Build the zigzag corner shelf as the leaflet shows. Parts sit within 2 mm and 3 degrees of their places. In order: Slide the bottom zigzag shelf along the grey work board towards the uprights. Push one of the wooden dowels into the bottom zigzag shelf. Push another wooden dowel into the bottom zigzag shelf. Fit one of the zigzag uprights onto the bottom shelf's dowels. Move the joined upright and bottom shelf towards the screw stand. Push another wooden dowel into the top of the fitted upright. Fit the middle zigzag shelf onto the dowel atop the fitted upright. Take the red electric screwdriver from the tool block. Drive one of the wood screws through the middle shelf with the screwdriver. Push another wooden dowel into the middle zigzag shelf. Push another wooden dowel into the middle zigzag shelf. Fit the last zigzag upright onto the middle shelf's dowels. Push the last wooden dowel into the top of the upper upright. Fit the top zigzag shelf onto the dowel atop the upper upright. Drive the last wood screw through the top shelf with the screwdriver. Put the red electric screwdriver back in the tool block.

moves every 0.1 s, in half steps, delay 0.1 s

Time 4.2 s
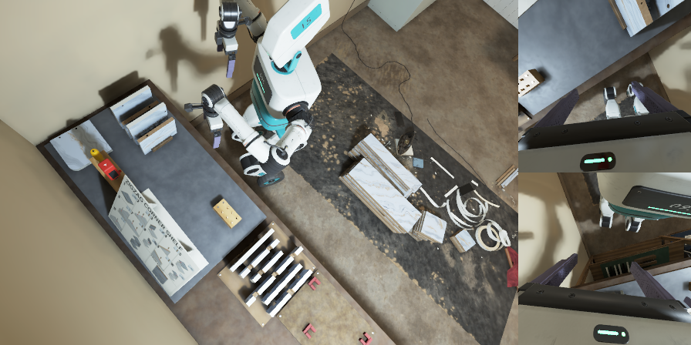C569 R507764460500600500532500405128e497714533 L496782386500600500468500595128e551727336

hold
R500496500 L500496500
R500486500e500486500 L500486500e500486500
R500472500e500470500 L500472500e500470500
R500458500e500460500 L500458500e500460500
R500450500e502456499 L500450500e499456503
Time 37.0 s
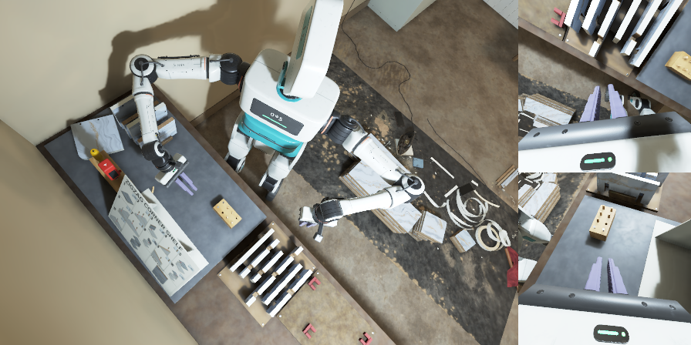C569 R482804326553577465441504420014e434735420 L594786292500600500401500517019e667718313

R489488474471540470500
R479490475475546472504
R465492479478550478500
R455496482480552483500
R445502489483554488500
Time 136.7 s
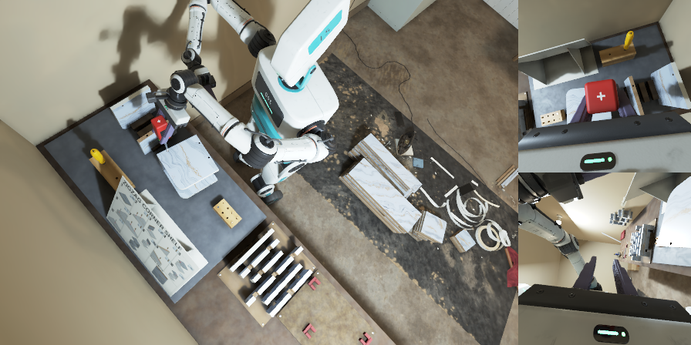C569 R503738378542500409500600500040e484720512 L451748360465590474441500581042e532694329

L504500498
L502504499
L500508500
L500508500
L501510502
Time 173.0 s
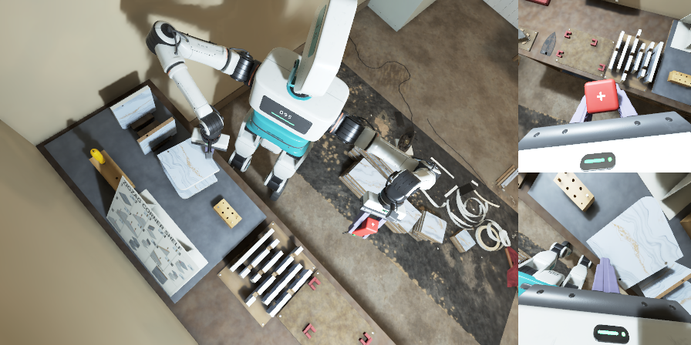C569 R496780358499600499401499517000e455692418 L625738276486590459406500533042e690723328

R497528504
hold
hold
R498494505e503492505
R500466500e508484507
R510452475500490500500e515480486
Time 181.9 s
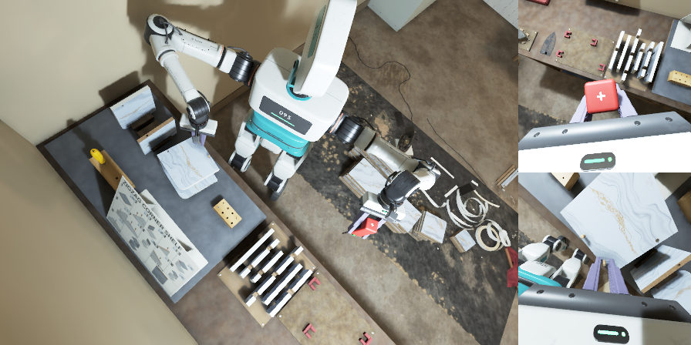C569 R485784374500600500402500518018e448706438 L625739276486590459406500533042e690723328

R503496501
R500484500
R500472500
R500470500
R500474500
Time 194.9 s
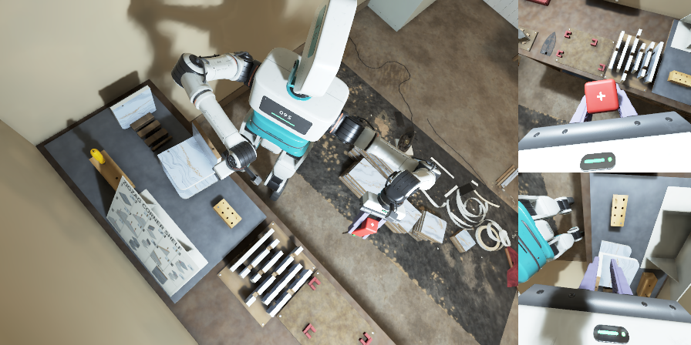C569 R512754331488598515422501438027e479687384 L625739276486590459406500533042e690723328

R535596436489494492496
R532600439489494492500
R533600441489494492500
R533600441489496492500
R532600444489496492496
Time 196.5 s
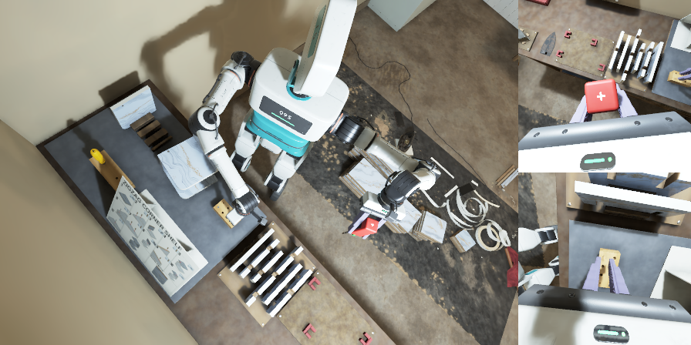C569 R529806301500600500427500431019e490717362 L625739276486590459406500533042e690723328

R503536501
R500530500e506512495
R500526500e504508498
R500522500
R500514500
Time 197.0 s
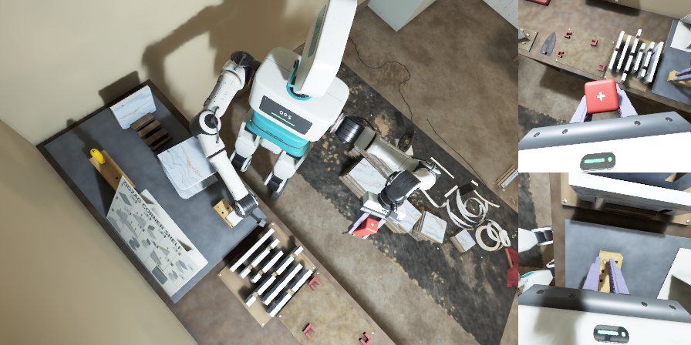C569 R529814301500600500427500431019e491721361 L625739276486590459406500533042e690723328

hold
hold
R500500500500500500481
hold
hold
hold
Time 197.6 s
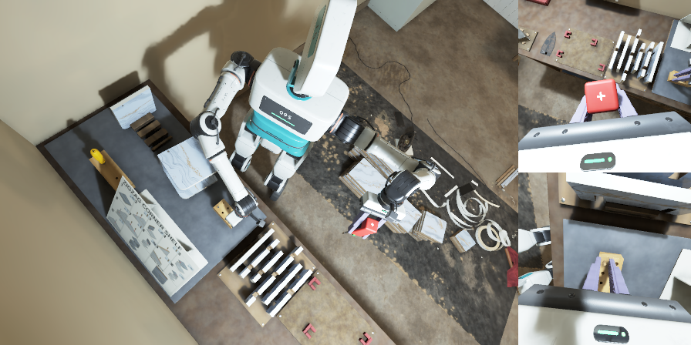C569 R530816301500600500427500431011e492722360 L625739276486590459406500533042e690723328

hold
hold
R500468500
R499436503
R493410513500502500500
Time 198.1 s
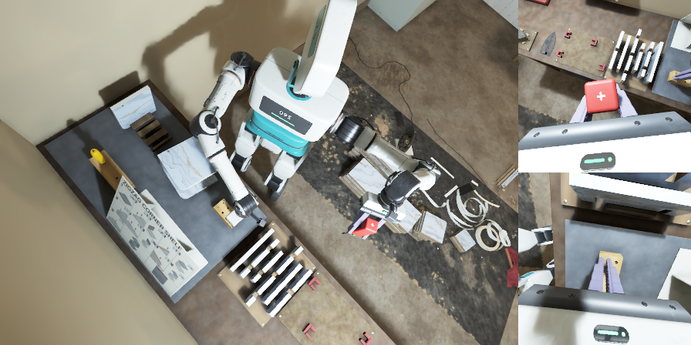C569 R530811301500600500427500431006e491721361 L625739276486590459406500533042e690723328

R486398525
R479388535502504499500
R477386543502506499500
R475386544e472430547
R475386544502504499500
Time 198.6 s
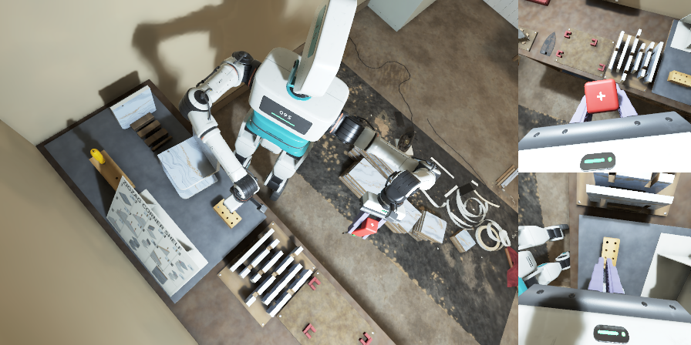C569 R525782309500600499425499434006e483704369 L625739276486590459406500533042e690723328

R477384543502506499500
R475386544503506501500
R475386544503504501500
R476386546502504499500
R469396555500506500500
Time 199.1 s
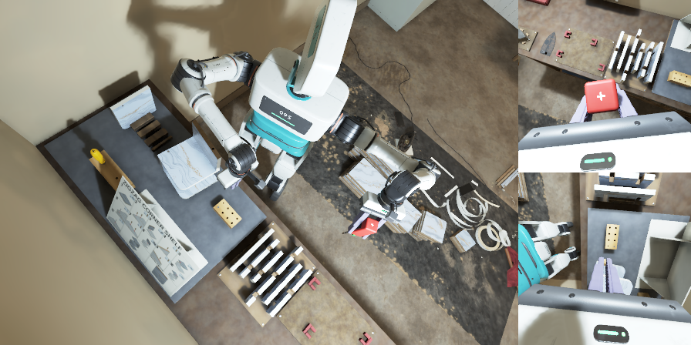C569 R518751321500600500422500437006e477689383 L625739276486590459406500533042e690723328

R460410569501506502500e477464565
R449438586503506501500e461476580
R442468598502506499500e449494590
R442492600502504499500e443510591
R447510591503504501500e449520581
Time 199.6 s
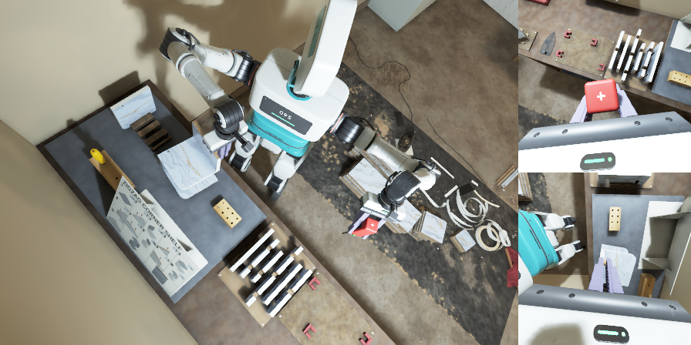C569 R505733343500600499419499441006e468682404 L625739276485590459406500533042e690723328

R467528559e466520553
R484538526
R495528507
hold
hold
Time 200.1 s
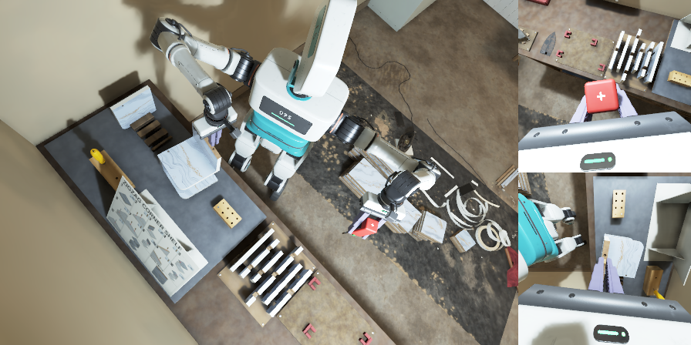C569 R499739354500600500418500442006e460686416 L625739276486590459406500533042e690723328

hold
hold
R499522498
R501542497
R499542498
R500532500499500498500
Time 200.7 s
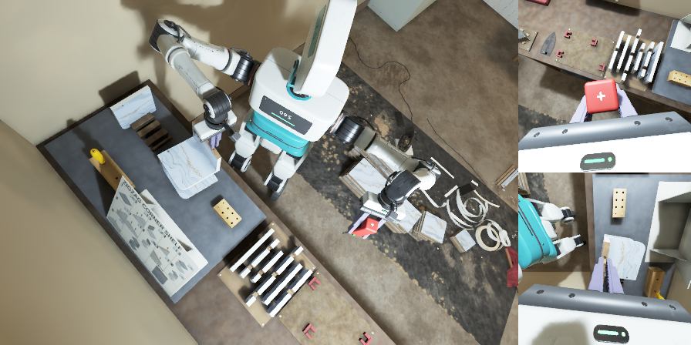C569 R499745354499600500418500443006e459688416 L625739276486590459406500533042e690723328

R500524500
R500518500
R500510500
hold
hold
R498512501
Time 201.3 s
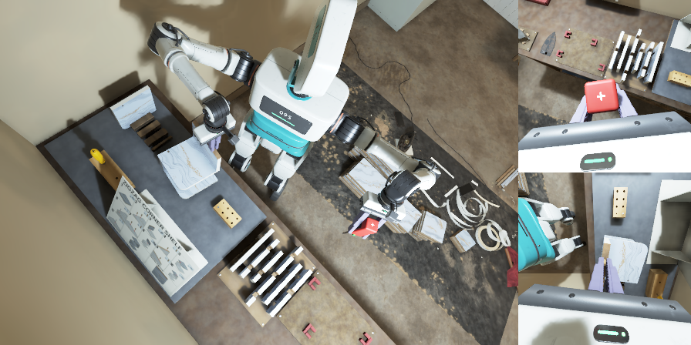C569 R499749353500600500418500443006e457690415 L625739276486590459406500533042e690723328

R498518501
R498516501
R499514503502500499512
hold
hold
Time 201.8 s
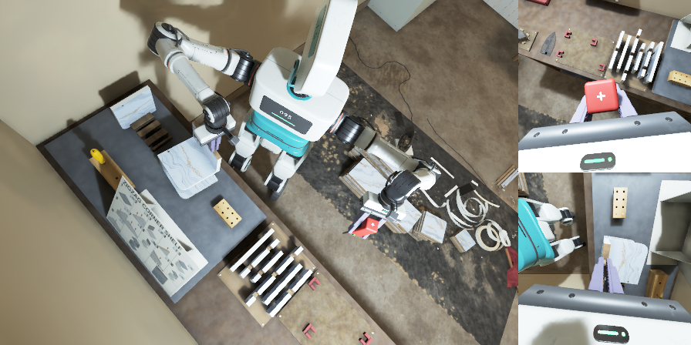C569 R499751353500600499418500442006e457691415 L625739276486590459406500533042e690723328

R497510504
hold
hold
R500496500
R500482500
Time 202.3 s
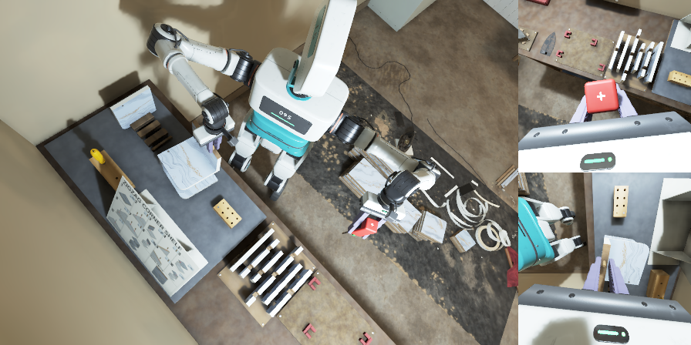C569 R499752354501600500418501442018e456691415 L625739276486590459406500533042e690723328

R500470500
R501466502
R501472502e509484504
R500484500
hold
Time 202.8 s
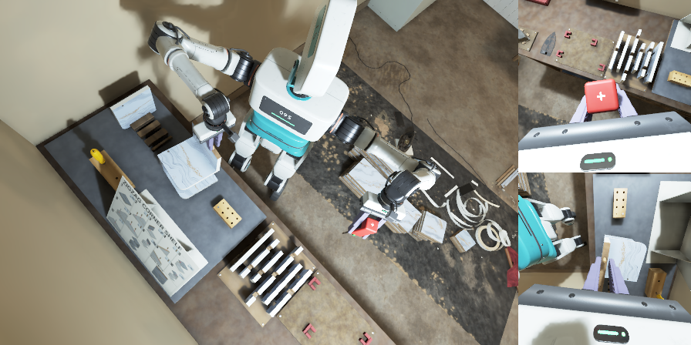C569 R499745354501600500418500442018e458689416 L625739276486590459406500533042e690723328

hold
R500500500500500500482
hold
hold
hold
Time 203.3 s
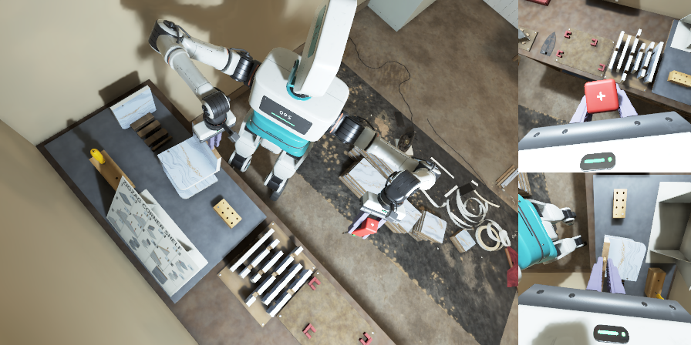C569 R499745354501600500418501442000e458688416 L625739276486590459406500533042e690723328

R498502501
R498510501
R500520500
R500526500
R501526502
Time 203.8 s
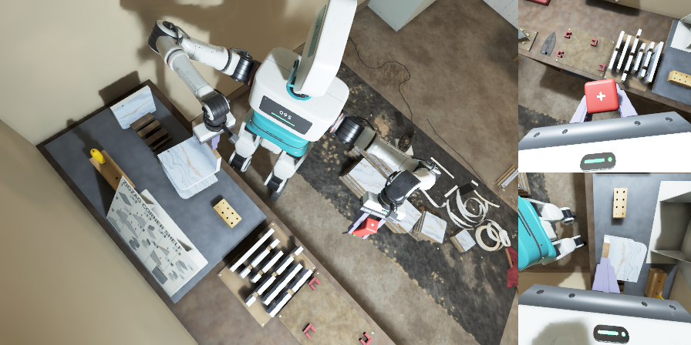C569 R499747353501600500418500442000e458689416 L625739276486590459406500533042e690723328

R497534504
R497542504503500501500
R496546504
R496548504
R494546505
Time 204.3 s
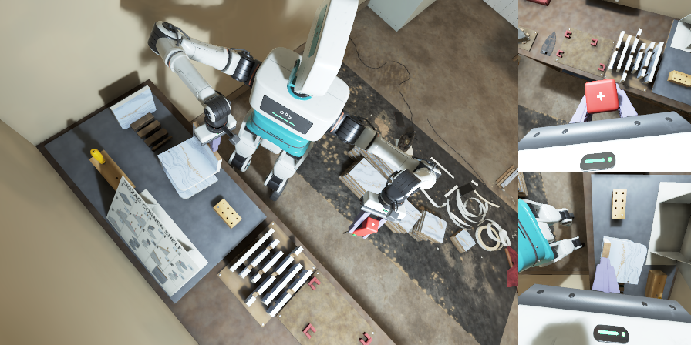C569 R500750353500600498418499443000e457690416 L626739277485590459406500533042e690723328

hold
hold
hold
hold
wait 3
R496516506
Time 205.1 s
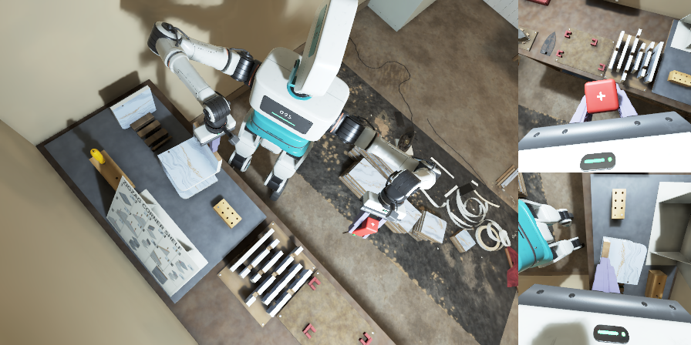C569 R499751353500600497418498443000e456691416 L625739277485590459406500533042e690723328

R496492506
R500466504e510482502
R503444501
R501444502
R500458500
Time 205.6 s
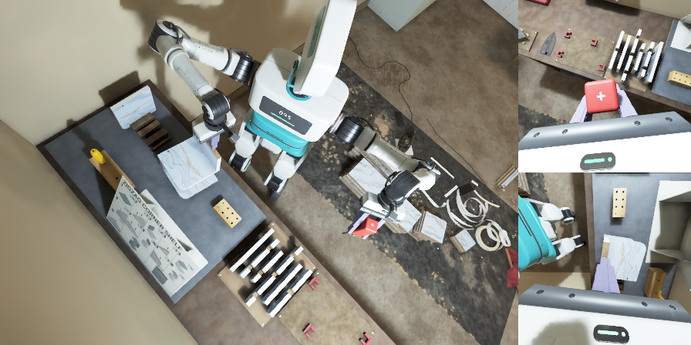C569 R499744354500600500418500443000e458688416 L625739276486590459406500533042e690723328

R500478500
hold
hold
hold
B500500497
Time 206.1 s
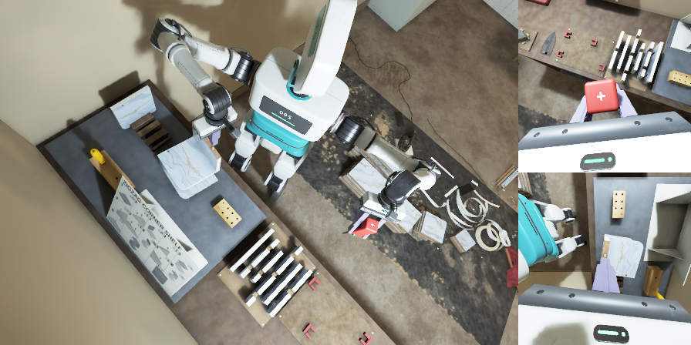C569 R499738354500600500418500443000e460686416 L625739276486590459406500533042e690723328

B500500489
B500500478
L498498501 B500500467
B500500457
R498500501 L497498499 B500500448
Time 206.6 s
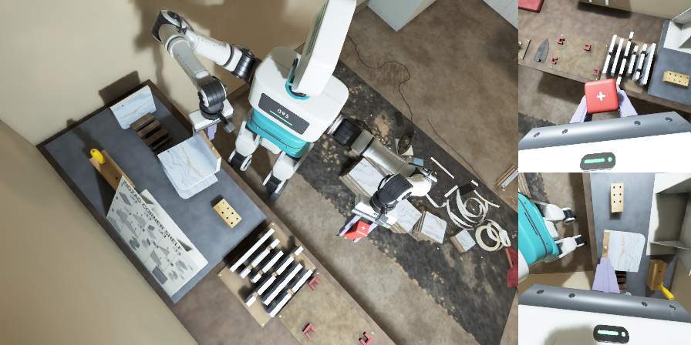C569 R495738360500600500414500449000e460686423 L614739273482590460409500541042e684723322

B500500439
R499500503500502500500 L498498501 B500500432
B500500428
R499502503 L499498503 B500500425
B500500423
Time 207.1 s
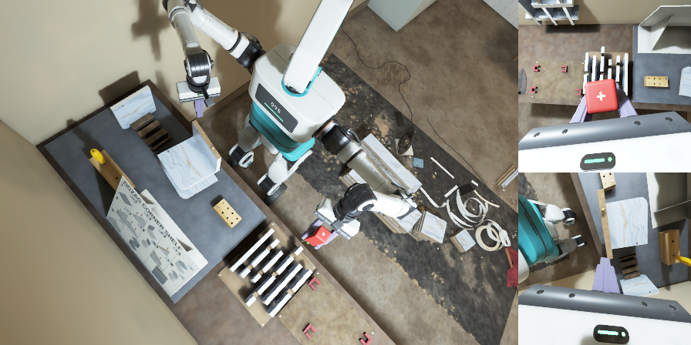C569 R484738383500600500404500473000e466686451 L578739269473590466421500562042e660722300

R498500501 B500500423
B500500425
B500500428
B500500434
B500500441
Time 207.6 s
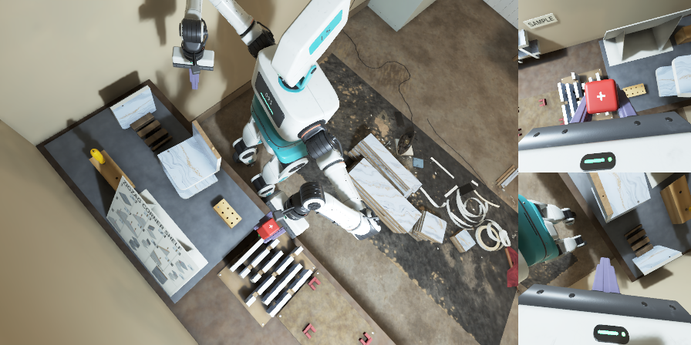C569 R479738412500600500400500501000e481686483 L537739276465590475442500582042e624722282

R502500499 B500500449
B500500458
L502498499 B500500468
B500500479
R499500498 B500500491
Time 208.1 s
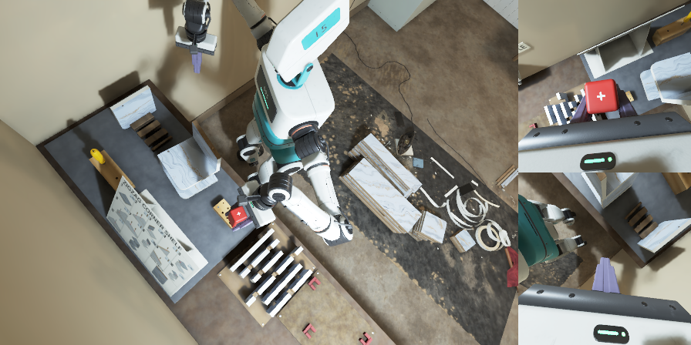C569 R481738428500600500402500518000e496686500 L515739285461590481456500590042e599722276

R499500498500498500500 L504498498
hold
hold
hold
R483510488487506506510
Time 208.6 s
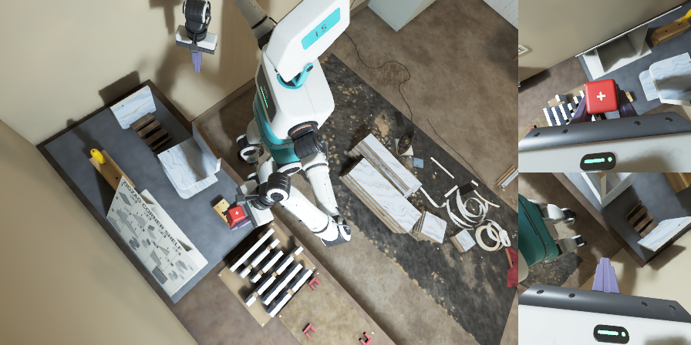C569 R481738429500600500402500518000e497686501 L515739285461590481457500590042e597723276

R465522475476512514511
R450532467465518520500
R437538462458522523518
R427540460453524526500
R419542462451524527506
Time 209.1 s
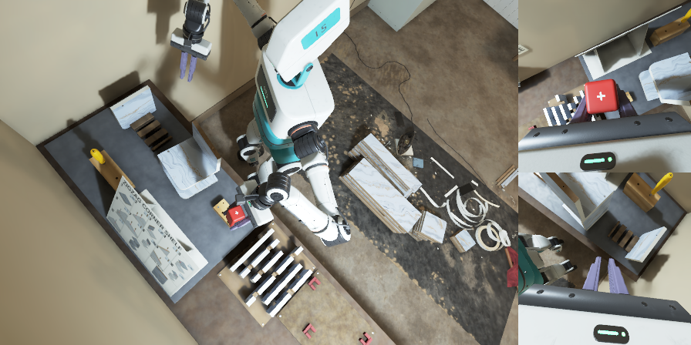C569 R468746421482595473406492533018e497694509 L515739285461590481457500590042e597723276

R410542467451524527500e512560552
R403544475451524527505e513560545
R391544483453524526500e507566537
R384546491454522525503e501564524
R379546500458520523500e495560513
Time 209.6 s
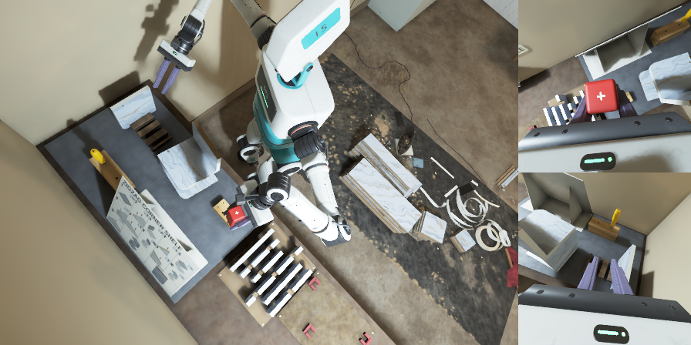C569 R441758413453567443419491557032e500710522 L515739285461590481457500590042e597723276

R381544508461518520500e490558503
R387544511466518517500
R402544510472516516500
R436544507481510512500
R470542506489506505503
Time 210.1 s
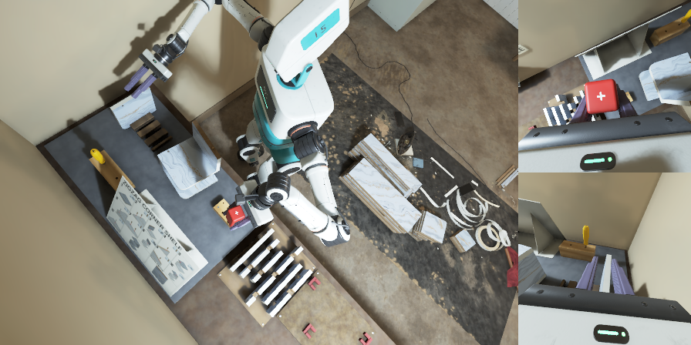C569 R413770415435539435429499571032e496727522 L515739285461590481457500590042e597723276

R488526504
hold
hold
hold
hold
R499524503
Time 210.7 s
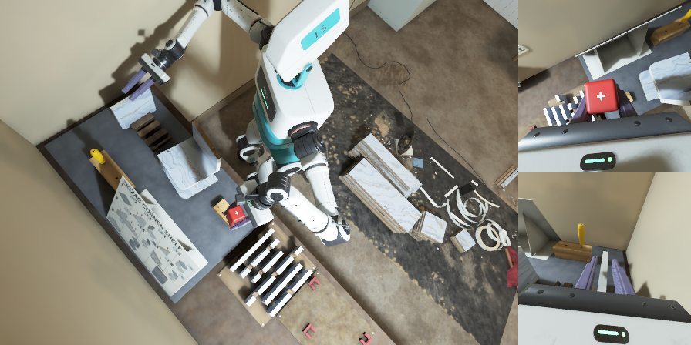C569 R411774415433536435430500572035e495734521 L515739285461590481457500590042e597723276

R498548505500502500500e507550501
R497560504e507562496
R499562503e508560494
R500562500e513564494
R502562499e513562491
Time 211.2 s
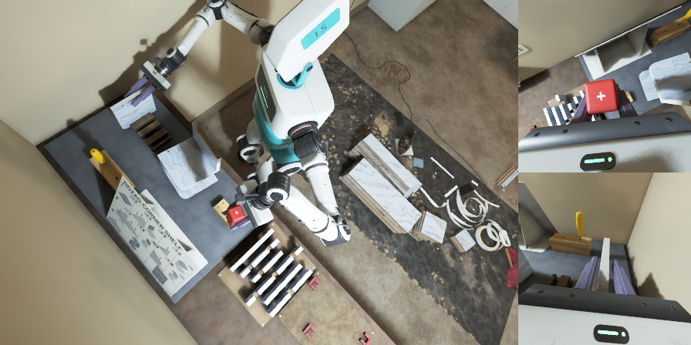C569 R410788416433537436431500572035e497746520 L515739285461590481457500590042e597723276

R501556502e513554491
R501544502e512542492
R500526500e506522495
Re504508498
hold
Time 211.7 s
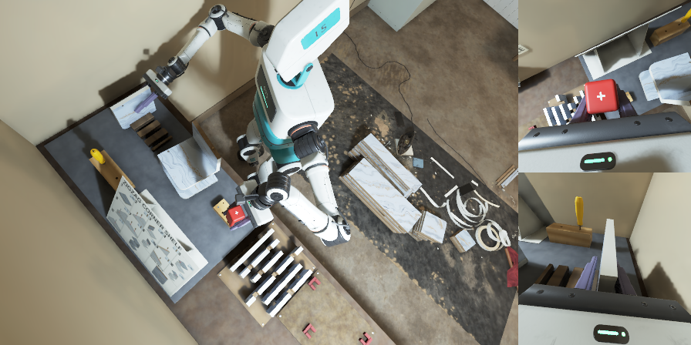C569 R410799416433536436431500572035e500758518 L515739285461590481457500590042e597723276

R501500502500500500465
hold
hold
hold
hold
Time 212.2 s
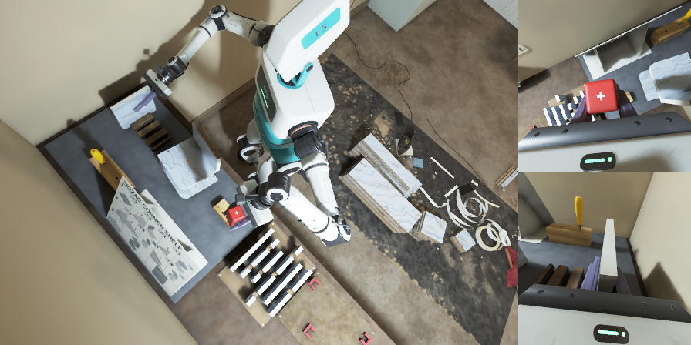C569 R410799416433536436431500572017e500759518 L515739285461590481457500590042e597723276

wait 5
R499498498
hold
hold
hold
R500468500
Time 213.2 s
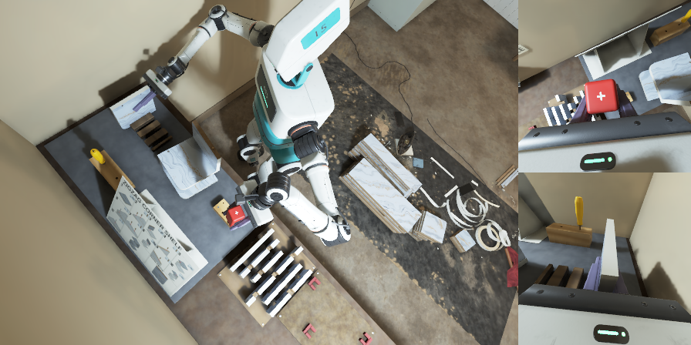C569 R410799416432536436431500572017e500758518 L515739285461590481457500590042e597723276

R504436496501498502500e501482511
R523416475501490515500e510500511
R547418455502480530500e518524505
R559426439503472541500e521542498
R566438431503468547500e521548492
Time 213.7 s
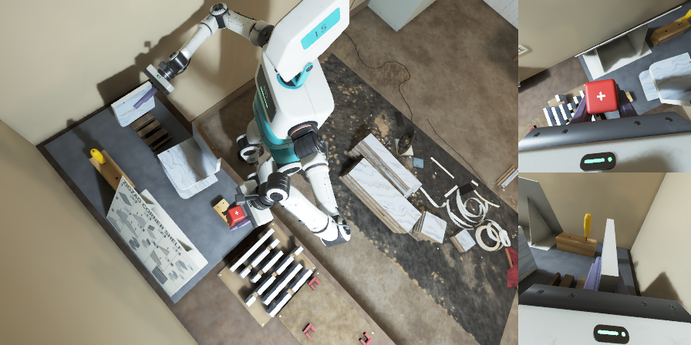C569 R415784411434530431426491567017e501758520 L515739285461590481457500590042e597723276

R569446432503468550500e516544488
R570446434503466550500e507528487
R570448434504466549500e496512487
R568450435505468551500
R569452437503468552500
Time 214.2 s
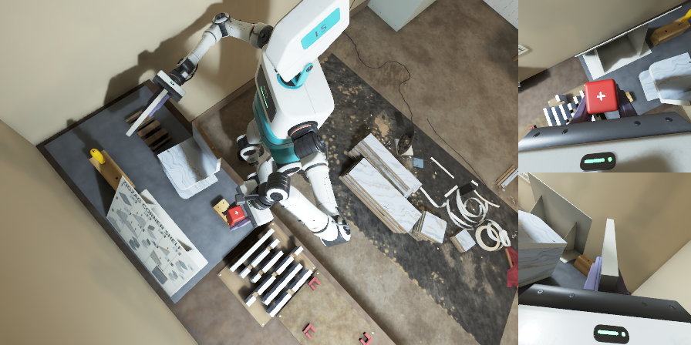C569 R434769393450506414422453542017e504767517 L515739285461590481457500590042e597723276

R568452439504466549500
R567454442504466549500e449438483
R567454442504468549500e446428476
R569454441505468551500e446424469
R573454439505468551500e446416460
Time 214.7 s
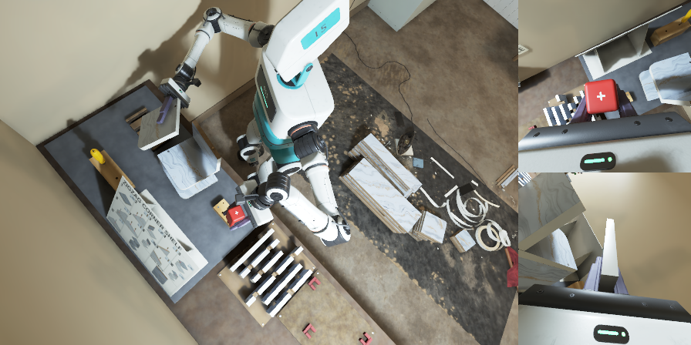C569 R452757376480492402444419518017e493755512 L515739285461590481457500590042e597723276

R573454439504468549500e451414451
R573452439504468549500e456406444
R573454441504470549500e462404436
R566460445503474543500e474418439
R549482460504480530500e484450450
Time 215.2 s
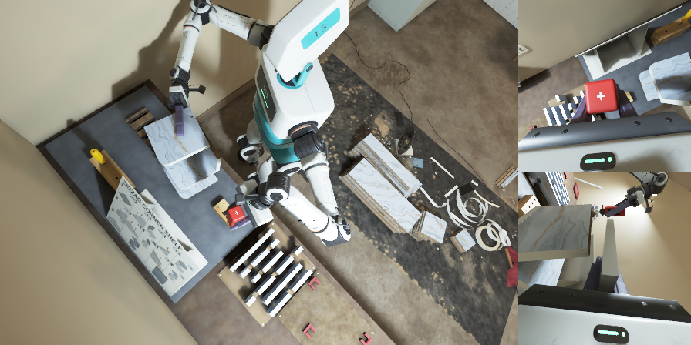C569 R473745359514496401484401502017e480731497 L515739285461590481457500590042e597722276

R529506477502488517500e491480469
R512508492499496507500e496498482
Re499496494
hold
R500496500498500501500
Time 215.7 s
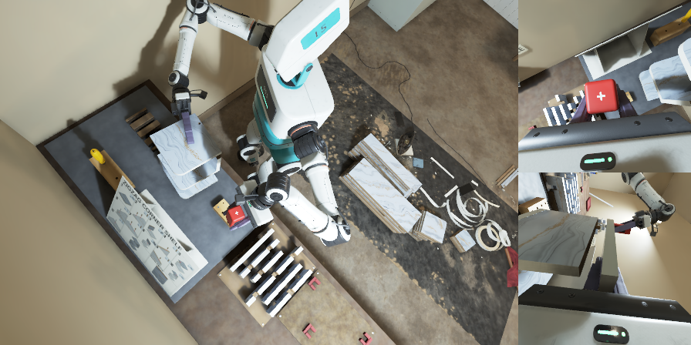C569 R480744353524500403500400500017e477724489 L515739285461590481457500590042e597723276

hold
hold
hold
R502508495
R502516490
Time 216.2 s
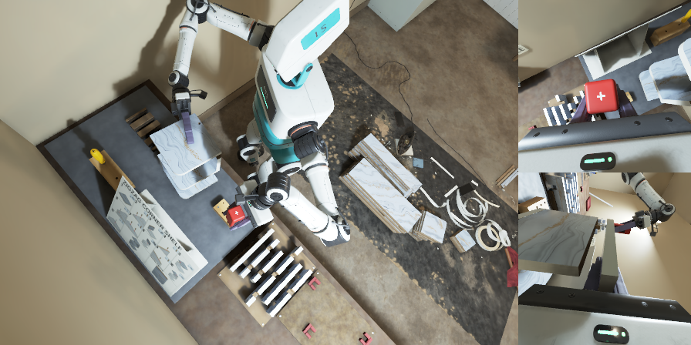C569 R480744352524500403500400500017e477724489 L515739285461590481457500590042e597723276

R503516492
R501514497
R503514501
R501512502
R498508501
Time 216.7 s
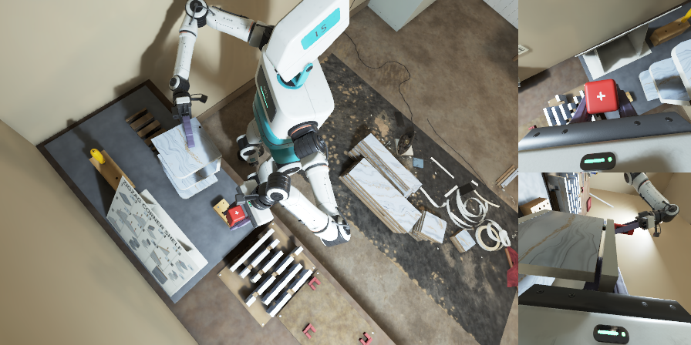C569 R481749351524499403499400500017e477727487 L515739285461590481457500590042e597723276

hold
hold
R498514501
R498522501
R498526501
R498532501
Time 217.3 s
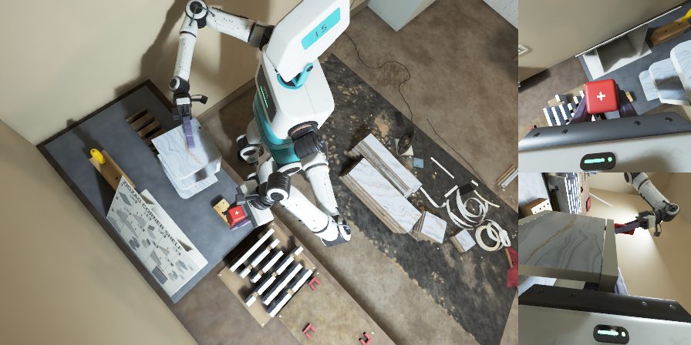C569 R481750351524499403499400501017e477729487 L515739285461590481457500590042e597723276

R498540501
R496546502
R496546502
hold
hold
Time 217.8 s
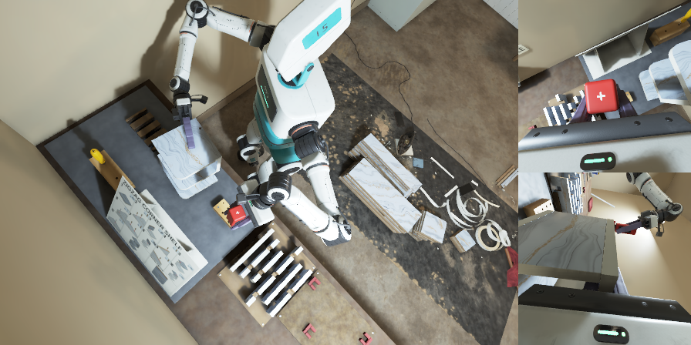C569 R481750351524501403499400499017e476728487 L515739285461590481457500590042e597723276

hold
R497522504496502502500
R497504504
R496500502
hold
hold
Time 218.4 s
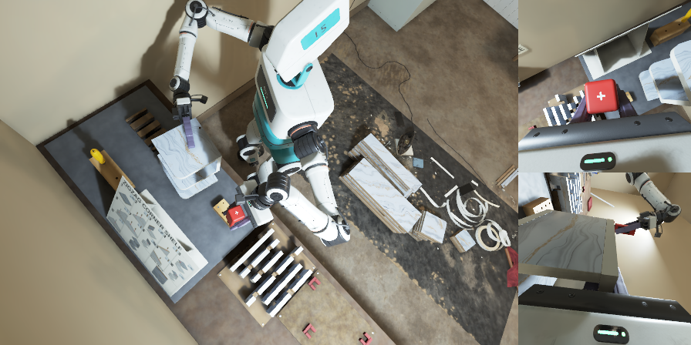C569 R481750351524500403500400500017e477728487 L515739285461590481457500590042e597723276

hold
hold
R500498500500500500500
hold
hold
hold
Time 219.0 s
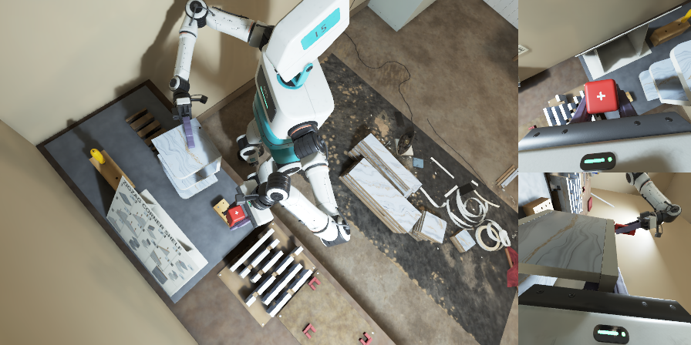C569 R481750351524500403500400500017e477728487 L515739285461590481457500590042e597723276

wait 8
R500500500500500500523
hold
hold
hold
hold
hold
hold
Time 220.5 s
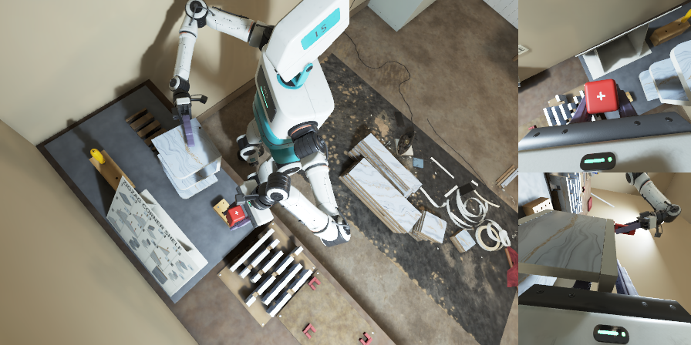C569 R480750351524500403500400500040e477728487 L515739285461590481457500590042e597723276

hold
hold
hold
R501502502
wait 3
R492502529 L497514513500488500500
R485502559 L493532526500476500500
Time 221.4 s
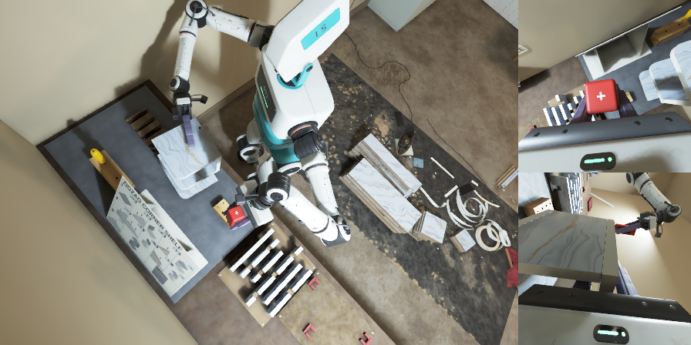C569 R481750352524500403500400500040e477728488 L515739285461590481456500590042e597723276

R481500579 L488548539500464500500
R480500586 L486558545500456500500
R478500587500500500500 L486566547500452500500
R477498589 L486568549502450499500
R476488597 L487566551503448501500
